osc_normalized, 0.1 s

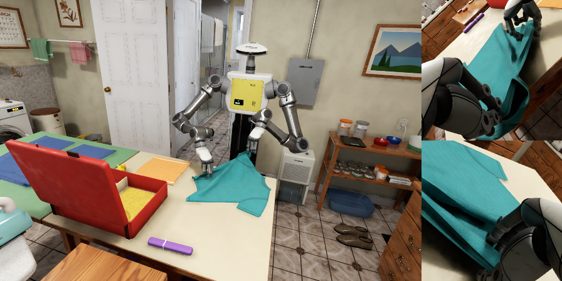R 654 -91 841, 4 4 -100, 73 68 5, 25, tips 15 30 134, 26 69 135, 6 72 135, -11 44 71. L 453 111 927, 6 -1 -100, -97 22 -6, 0, tips 19 -54 131, 29 -61 137, 5 -42 130, -11 -51 131. Base. Camera 1653 225 1497, -88 -27 -40, -31 95 4

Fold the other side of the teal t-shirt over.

[0.011, 0.003, -0.004, 0.000, 0.000, 0.000, 0.67, 0.001, 0.006, 0.000, 0.000, -0.010, 0.000, 0.000, -0.008, 0.000, 0.000, 0.000, 0.000, 0.000, 0.000, 0.000, 0.000, 0.000, 0.000, 0.99, 0.000, 0.000, 0.000, 0.000, 0.000, 0.000, 0.000, 0.000, 0.000, 0.000, 0.000, 0.000, 0.000, 0.000, 0.000]
